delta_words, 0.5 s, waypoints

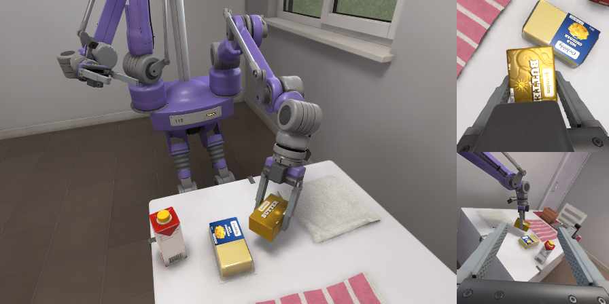R -306 231 712, 83 7 -56, -51 -34 -79, 80. L 80 472 424, -24 92 -31, -78 0 62, 63. Camera 549, -2 56 83, 100 4 0

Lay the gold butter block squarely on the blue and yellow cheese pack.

R right 0 L left 56 up 19 near 18 ccw 34 close 3
